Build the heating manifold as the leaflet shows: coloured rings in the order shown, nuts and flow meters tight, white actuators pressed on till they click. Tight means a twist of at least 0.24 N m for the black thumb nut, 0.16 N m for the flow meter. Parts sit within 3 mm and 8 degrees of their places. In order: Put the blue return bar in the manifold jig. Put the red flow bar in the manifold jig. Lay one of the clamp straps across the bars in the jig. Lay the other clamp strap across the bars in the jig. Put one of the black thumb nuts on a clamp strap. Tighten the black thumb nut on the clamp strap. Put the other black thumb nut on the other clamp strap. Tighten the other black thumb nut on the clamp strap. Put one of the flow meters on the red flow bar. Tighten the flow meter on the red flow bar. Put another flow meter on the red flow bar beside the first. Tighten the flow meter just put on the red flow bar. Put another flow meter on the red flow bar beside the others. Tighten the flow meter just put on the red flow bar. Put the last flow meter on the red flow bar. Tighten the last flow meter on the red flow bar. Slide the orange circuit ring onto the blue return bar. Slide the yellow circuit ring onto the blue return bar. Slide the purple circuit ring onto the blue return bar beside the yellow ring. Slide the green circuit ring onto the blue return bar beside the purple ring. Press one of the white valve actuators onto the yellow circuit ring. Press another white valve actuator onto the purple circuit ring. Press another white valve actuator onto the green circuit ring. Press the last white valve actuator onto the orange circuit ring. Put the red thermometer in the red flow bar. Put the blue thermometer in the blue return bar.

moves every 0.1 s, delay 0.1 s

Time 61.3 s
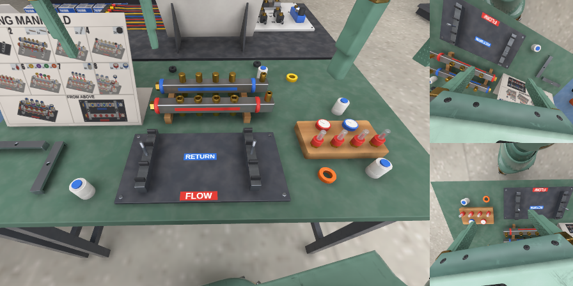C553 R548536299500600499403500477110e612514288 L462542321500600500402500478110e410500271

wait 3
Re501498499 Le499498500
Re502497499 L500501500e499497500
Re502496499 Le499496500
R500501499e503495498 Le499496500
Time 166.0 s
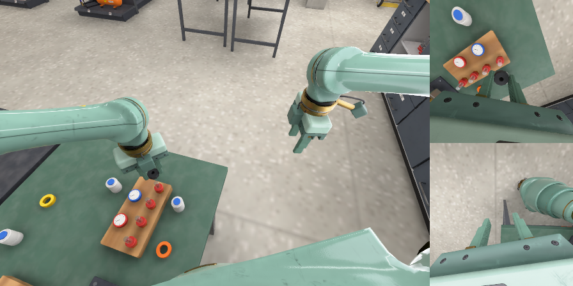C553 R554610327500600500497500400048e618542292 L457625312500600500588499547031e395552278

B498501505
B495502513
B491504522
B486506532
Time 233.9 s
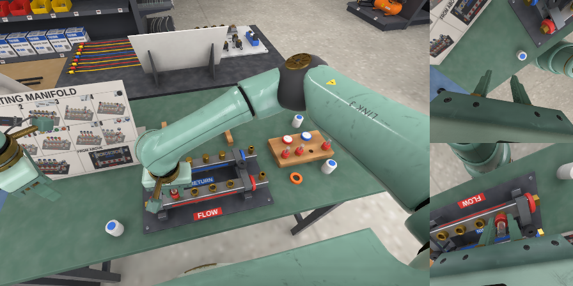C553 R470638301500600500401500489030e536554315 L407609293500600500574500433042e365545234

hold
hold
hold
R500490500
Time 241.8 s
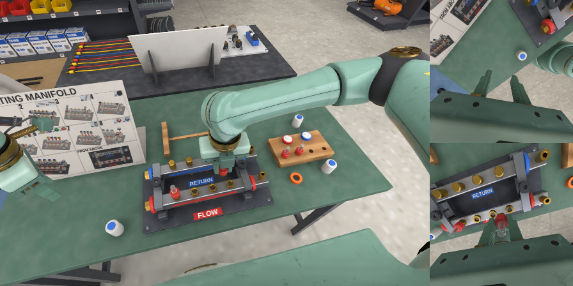C553 R501623311501600501598499519026e576552317 L407609293500600500574500433042e365545234

R453503480500481500500
R467512486500484501500
R483520493500488501500
R494516497500494501500
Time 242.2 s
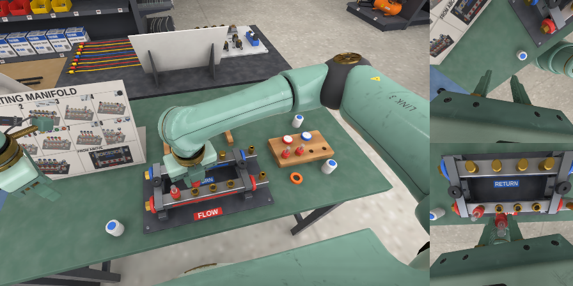C553 R485626304501600500590499543026e556555318 L407609293500600500574500433042e365545234

R499508499
R500502500
R500500500500500500500
hold
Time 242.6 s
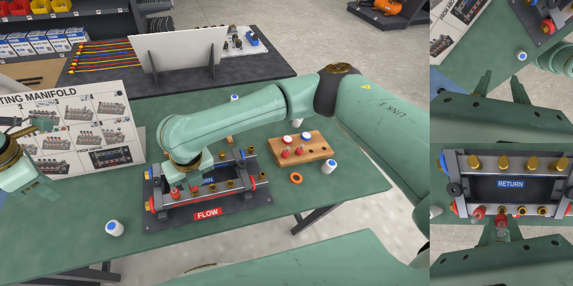C553 R483629303500600501589500546026e554559317 L407609293500600500574500433042e365545234

hold
hold
R500509501
R501518503
R501518502
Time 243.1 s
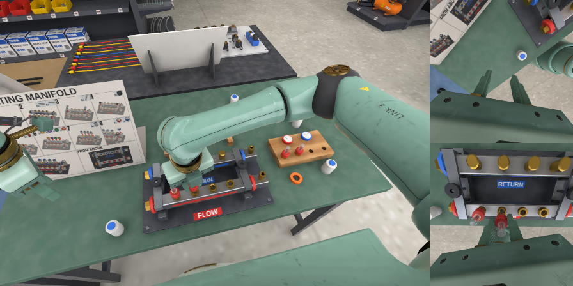C553 R483632304500600500589500546026e554560317 L407609293500600500574500433042e365545234

R500512501
R500507500
hold
hold
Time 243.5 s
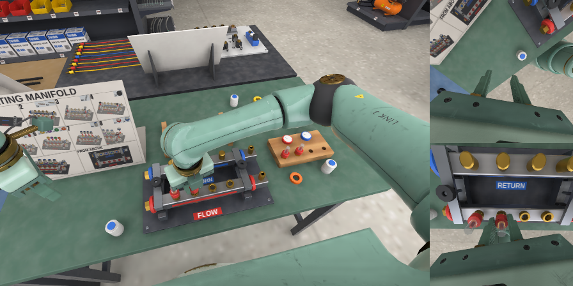C553 R483636305500600500589500546026e554564316 L407609293500600500574500433042e364545234

hold
R500502500500523500500
R500502500500546500500
R501502500501555501500
R501502499501556501500
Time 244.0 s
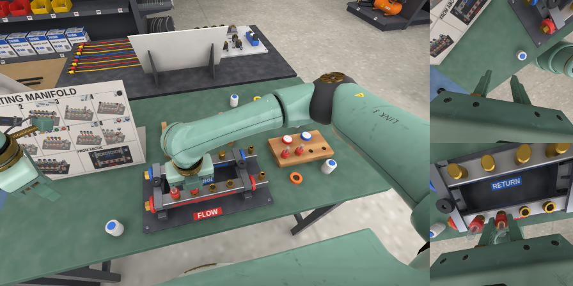C553 R483636305500600500599500515026e553563317 L407609293500600500574500433042e364545234

R500502499500557501500
R500502499500558501500
R500502499500557501500
R500502499500557501500
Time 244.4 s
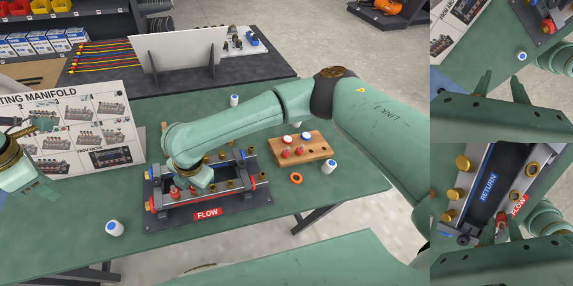C553 R484636304500600500578500437026e553560317 L407609293500600500574500433042e364545234

R500502499501557501500
R500502499501557501500
R499502499501557501500
R499502499501557501500
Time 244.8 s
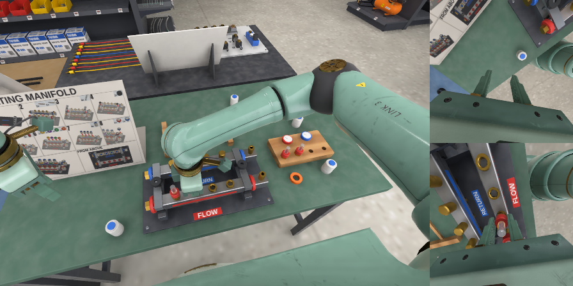C553 R484636304501600500506500400026e552557318 L407609293500600500574500433042e364545234

R499502499501556501500
R499502499501557501500
R499502499501557501500
R499502500501557501500
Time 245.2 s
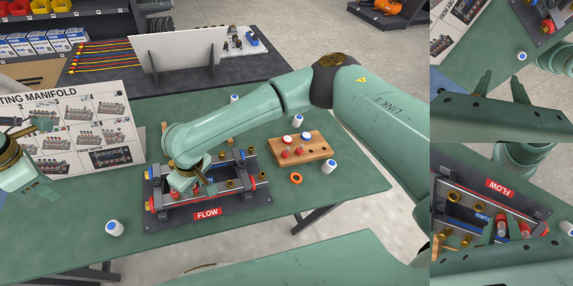C553 R484636304500600500430500429026e551555318 L407609293500600500574500433042e364545234

R499502500501557500500
R499502500501557500500
R499502500501557500500
R499502500501553500500
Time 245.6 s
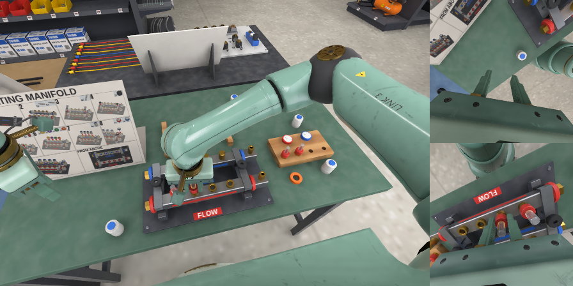C553 R483636304500600500400500504026e549552319 L407609293500600500574500433042e364545234

R499502500501534500500
hold
R500502500
hold
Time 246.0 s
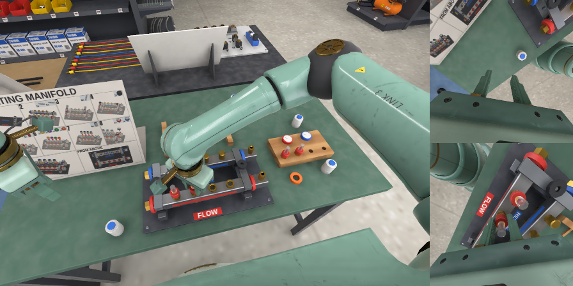C553 R483636304500600500415500552026e548550319 L407609293500600500574500433042e364545234

R500502500501500500514
R500502500501499500512
R500501500500494500500
R500500500500475500500e502508499
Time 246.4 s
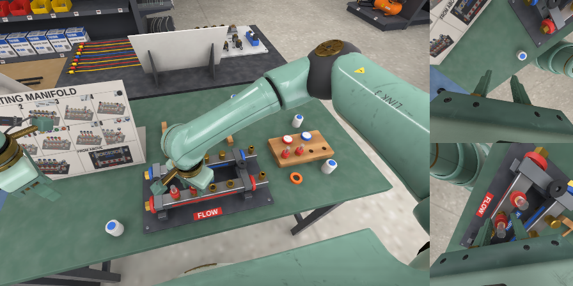C553 R483637304500600500414500552038e548550318 L407609293500600500574500433042e365545234

R500499499500456500500
R500499499500446500500
R501500500500445499500
R500500500501445499500
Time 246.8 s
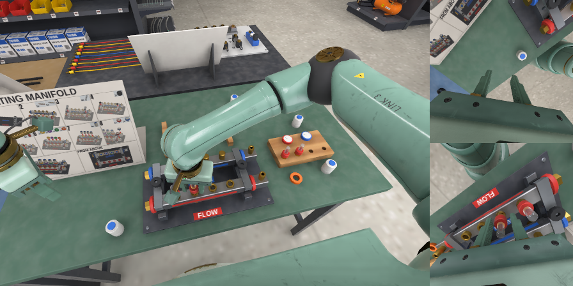C553 R483637304500600500400500499038e549553318 L407609293500600500574500433042e364545234

R500500500500445500500
R501500500500444500500
R501500500500446500500
R500499499500446499500
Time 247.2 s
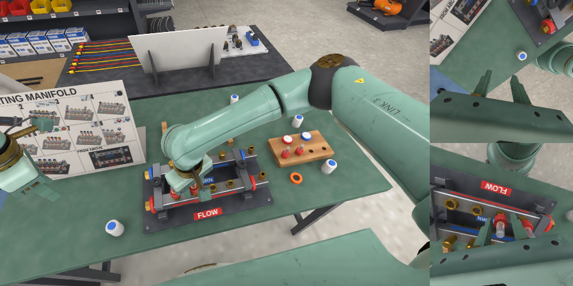C553 R483637304500600500433500426038e551556318 L407609293500600500574500433042e365545234

R500500499500445499500
R499500500500445500500
R500500500500445500500
R501500500500445499500
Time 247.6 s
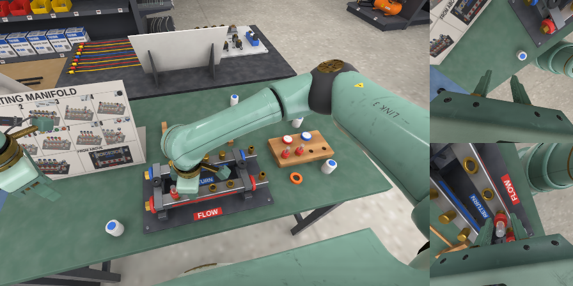C553 R483637304500600500508500400038e552558318 L407609293500600500574500433042e365545234

R500499499500445499500
R500499500500445500500
R500500500500445500500
R501500500500445500500
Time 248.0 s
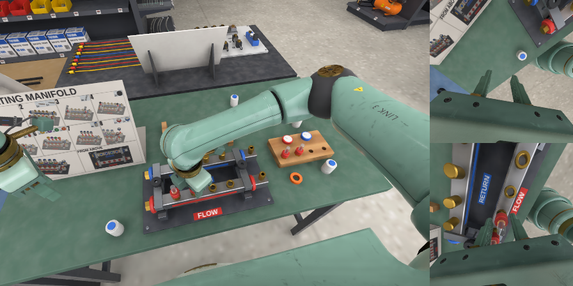C553 R483637304500600500578500437038e552560317 L407609293500600500574500433042e365545234

R500500499500444500500
R500500500501445500500
R500500500501445499500
R500499500500445499500
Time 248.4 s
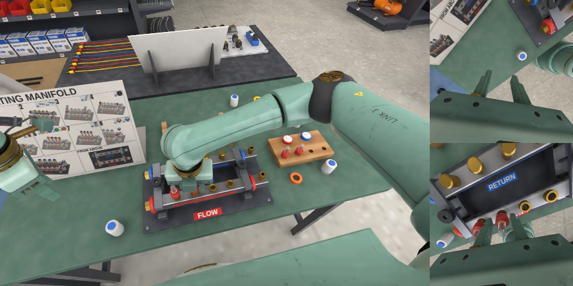C553 R483637304500600500599500514038e553563316 L407609293500600500574500433042e365545234

R500499499500445500500
R501500500500445500500
R500500500500445500500
R500500500500445499500
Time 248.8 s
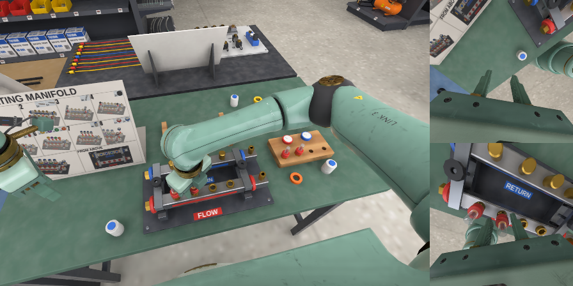C553 R483637304500600501557500582038e554565316 L407609293500600500574500433042e365545234

R500500499500445499500
R500500499500445500500
R500499500500448500500e503508497
R501499500500467500500
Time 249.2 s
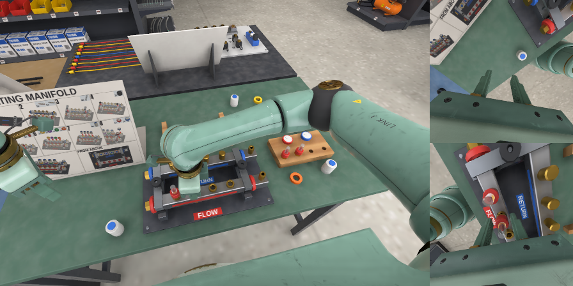C553 R483637304500600501479499598038e554567315 L407609293500600500574500433042e365545234

R501499500499489500462
R501499500500500500500
R501500500500507500500
R501500500500526500500
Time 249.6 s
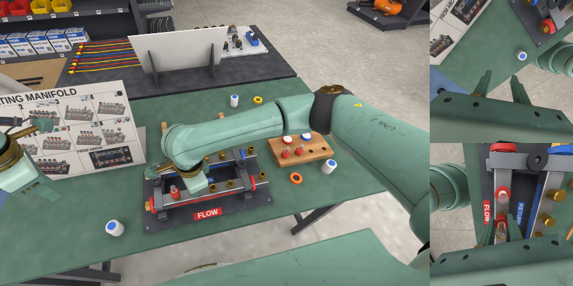C553 R483637304500600500453500588026e555568315 L407609293500600500574500433042e365545234

R501500500500545500500
R501500500500554500500
R501500500500555500500
R501500500500555500500
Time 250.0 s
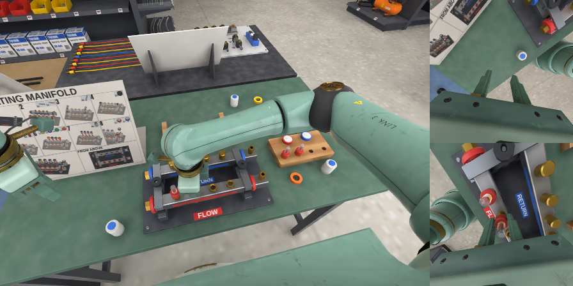C553 R483637304500600500507500600026e555567315 L407609293500600500574500433042e365545234

R501500499500556500500
R501500499500555500500
R501500499500555501500
R500500499500556501500
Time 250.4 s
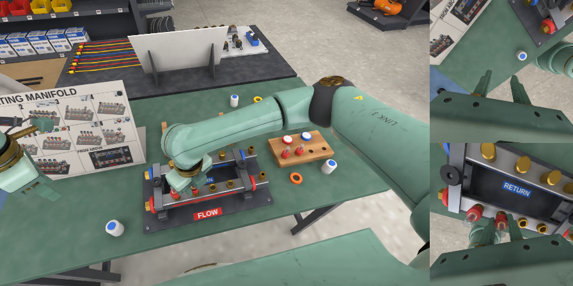C553 R483637304500600500578500563026e554564316 L407609293500600500574500433042e365545234

R500500499500556500500
R500500499500555500500
R500500499501555501500
R500500499501556500500
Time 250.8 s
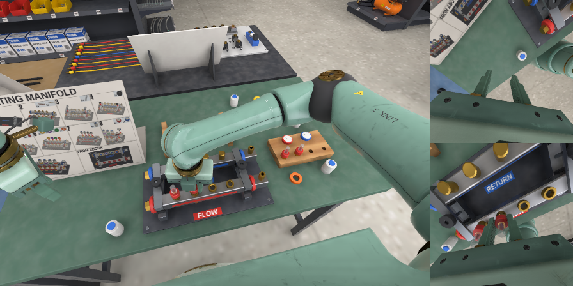C553 R483637304500600500599500486026e553562317 L407609293500600500574500433042e364545234

R499500499500556500500
R499500499501555501500
R499500499501555501500
R499500499500556500500
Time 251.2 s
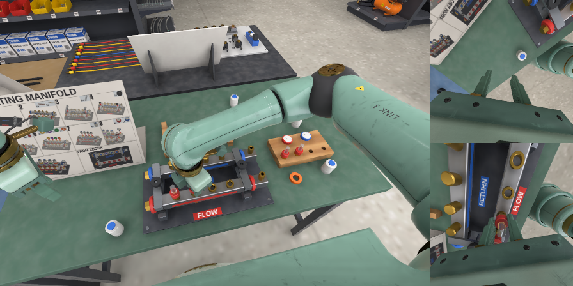C553 R484637304500600500557500418026e552559317 L407609293500600500574500433042e364545234

R499500499501556500500
R499500500501556501500
R499500500501556501500e499497501
R499500500501556500500
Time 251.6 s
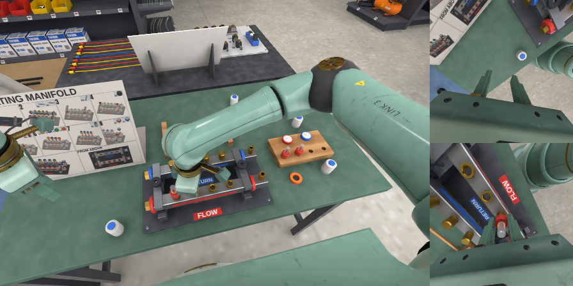C553 R484637304500600500478500402026e551557318 L407609293500600500574500433042e364545234

R499500500501555500500
R499500500501555500500
R499500501501555500500
R499500501501556500500
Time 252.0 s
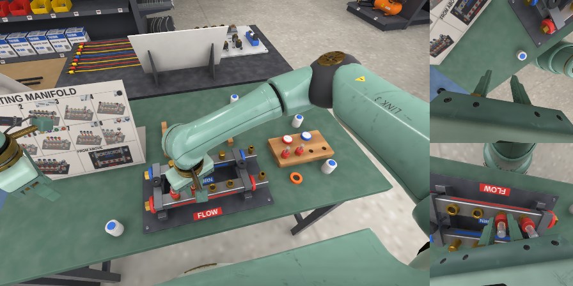C553 R484637304500600499413500450026e550554318 L407609293500600500574500433042e364545234

R499500501501556500500
R500500501501556500500
R500500501501552500500
R500500501501533500500
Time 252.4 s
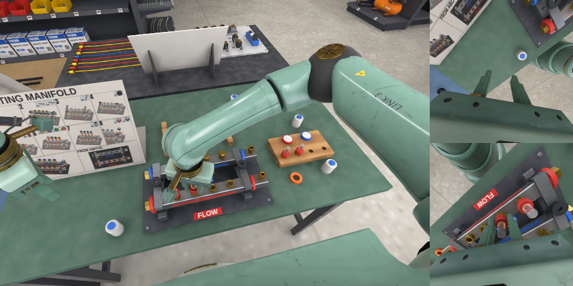C553 R483637304500600499405500530026e549551319 L407609293500600500574500433042e364545234

R500500501501512500500
hold
hold
R501500501501498500514
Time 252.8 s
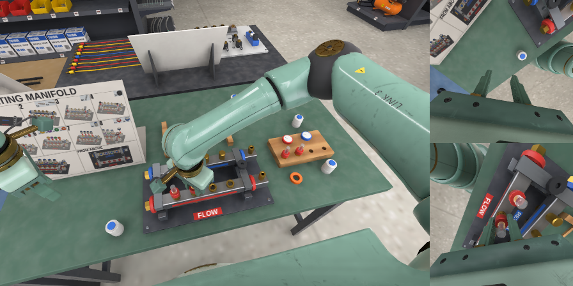C553 R483637304500600500417500556026e548550319 L407609293500600500574500433042e364545234

R501500501501493500512
R501500501501475499500
R500499499500456499500
R499499499500447500500
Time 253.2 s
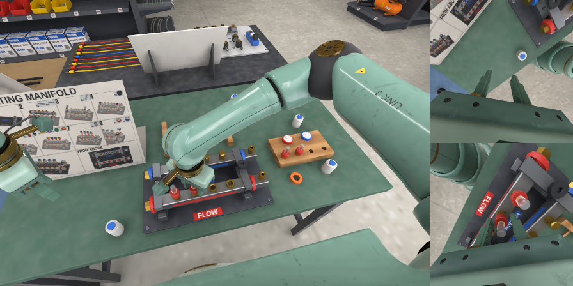C553 R484637304500600500409500542038e549550318 L407609293500600500574500433042e364545234

R500500500500445500500
R500500500500444500500
R501500500500444500500
R500499500500445500500e505509499
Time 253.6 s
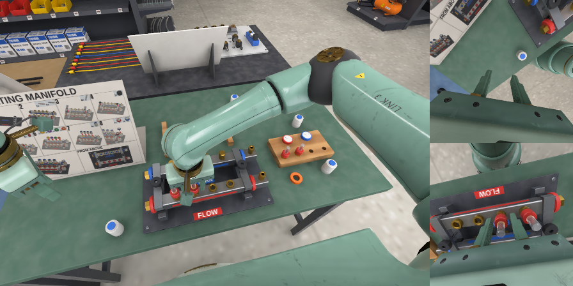C553 R483637304500600500407500464038e550553318 L407609293500600500574500433042e364545234

R500500499500446499500
R500500499500445499500
R500500500500444500500
R500500500500445500500
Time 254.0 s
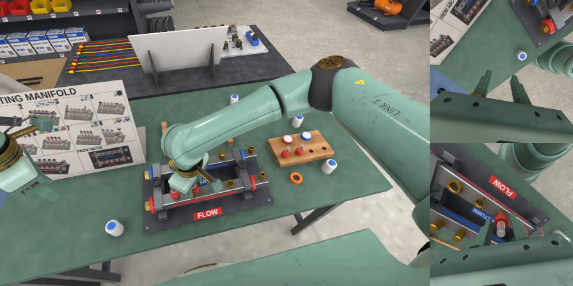C553 R483637304500600500463500407038e551556318 L407609293500600500574500433042e364545234

R501500500500445500500
R501500499500445500500
R500500499500445500500
R500499500501445500500
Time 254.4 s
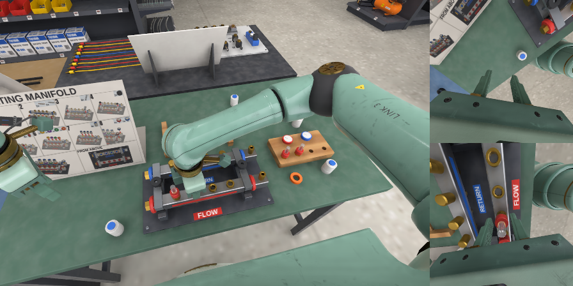C553 R484637304500600500543500410038e552559317 L407609293500600500574500433042e365545234

R500499500500445500500
R500500500500445499500
R500500500500445500500
R500500499500445500500
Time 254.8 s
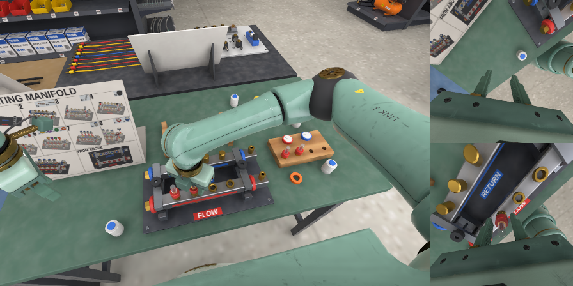C553 R483637304500600500595500469038e553561317 L407609293500600500574500433042e364545234

R501500500500445500500
R500499500500445500500
R500499500500445500500
R500500499500444500500
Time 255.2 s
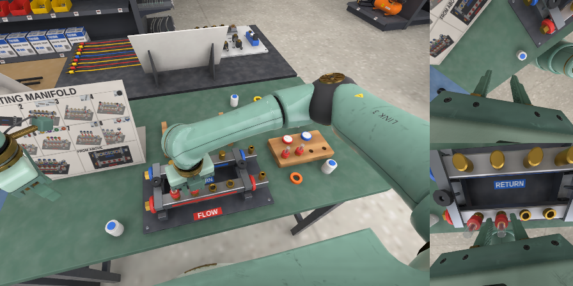C553 R483637304500600500588500548038e554564316 L407609293500600500574500433042e364545234

R500500499500445500500
R500500500500445500500
R500500500500445500500
R500499500500446500500
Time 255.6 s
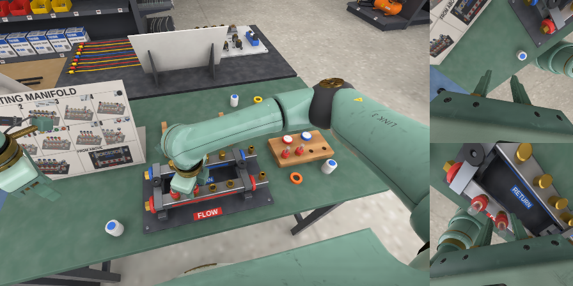C553 R483637304500600500524500597038e554566316 L407609293500600500574500433042e365545234

R500499500500449500500
R501500499500467500500
R501500499500488500462
R500500500500500500500
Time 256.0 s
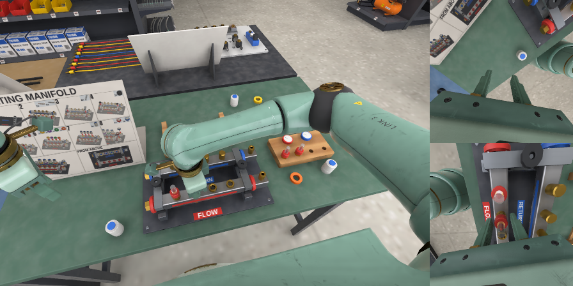C553 R483637304500600500457500591038e555568315 L407609293500600500574500433042e365545234

R500500500500507500500
R500500500501526500500
R500500500500545500500
R500500500500553501500
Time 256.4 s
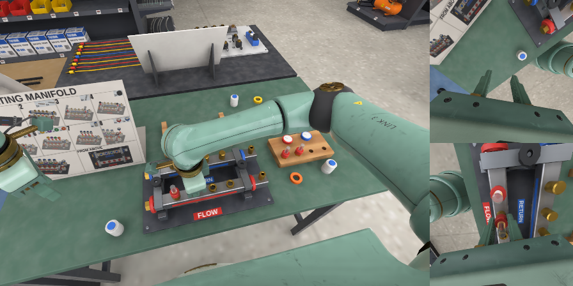C553 R483637304500600500472500596026e555567315 L407609293500600500574500433042e364545234

R500500500501555500500
R500500500501555500500
R500500500501555501500
R500500500501555501500
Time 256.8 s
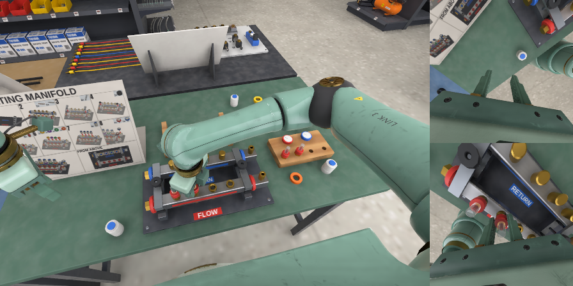C553 R483637304500600500549500587026e554565316 L407609293500600500574500433042e364545234

R500500500501555500500
R500500500501555500500e499498500
R500500499501556500500
R500500499501555500500
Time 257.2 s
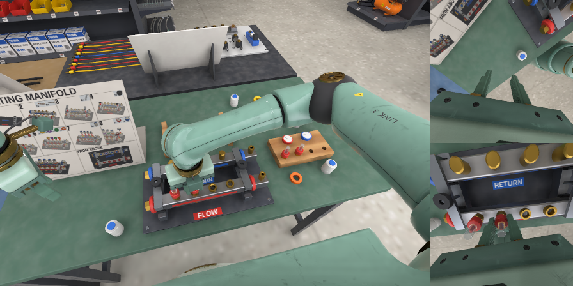C553 R483637304500600499597500523026e554563316 L407609293500600500574500433042e364545234

R500500499501555500500
R500500499501555500500
R500500499501555500500
R500500499501556500500
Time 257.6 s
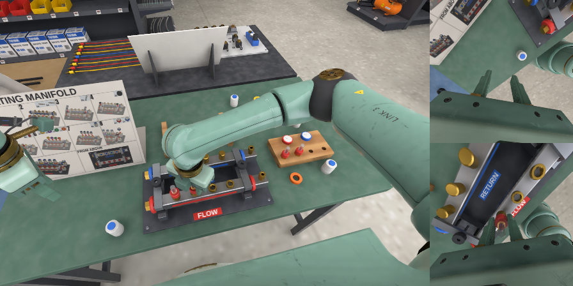C553 R484638304500600500584500445026e553561317 L407609293500600500574500433042e364545234

R499500500501555500500
R499500500501555500500
R499500500501555500500
R499500500501555500500
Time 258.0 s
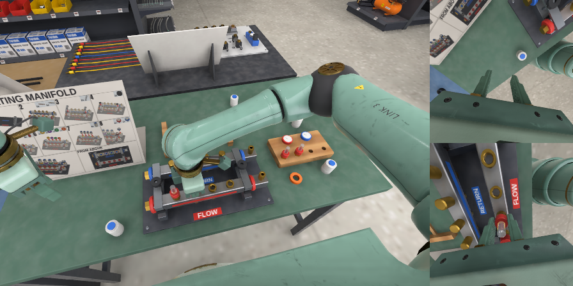C553 R483638304500600500517500401026e552559317 L407609293500600500574500433042e364545234

R499500500501555500500
R500500500501556500500
R500500500501555500500
R500500500500555500500
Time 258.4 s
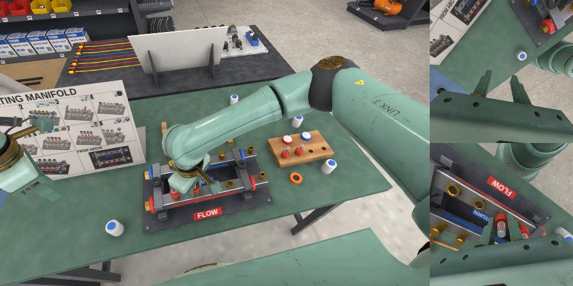C553 R483638304500600500439500421026e551556318 L407609293500600500574500433042e364545234

R500500500500555500500
R500500500501555500500
R500500500500555500500
R500500500500555500500
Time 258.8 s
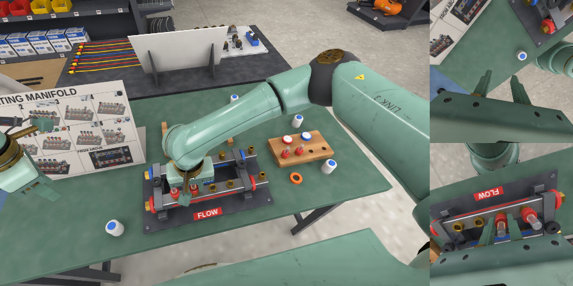C553 R483638304500600500401500490026e550553318 L407609293500600500574500433042e364545234

R500500500501552500500
R500500500500533500500
hold
hold
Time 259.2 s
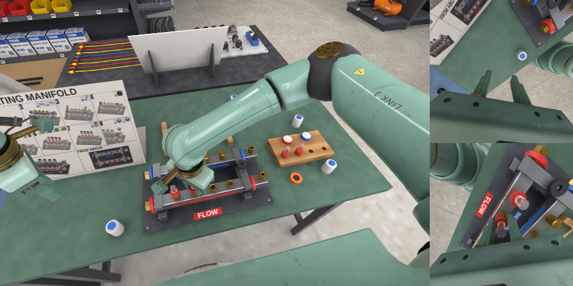C553 R483638304500600500417500555026e548551319 L407609293500600500574500433042e365545234

hold
R500500500500498500514
R500500500500493500512
R500500500500475500500
